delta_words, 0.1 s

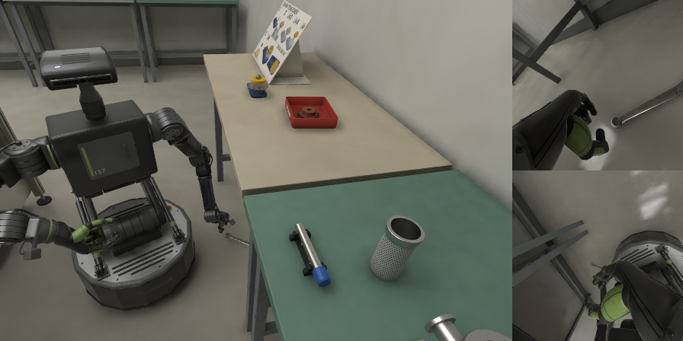R -375 648 542, 78 4 63, 5 99 -12, 36, tips 15 21 124, 24 72 125, 6 72 125, -10 40 66, -22 39 60. L -122 1248 1074, 0 100 -1, -32 -1 -95, 16, tips 17 -25 107, 17 -68 108, 7 -43 75, -10 -40 66, -21 -39 60. Base. Camera 1325, 3 61 79, 100 -4 0

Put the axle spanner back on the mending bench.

R right 0 tipaway 0 close 1t500500500i500500500m500500500r500500500l501500500 L down 1 open 1t500500500i500500500m500500500r500500500l500500500 B527542451
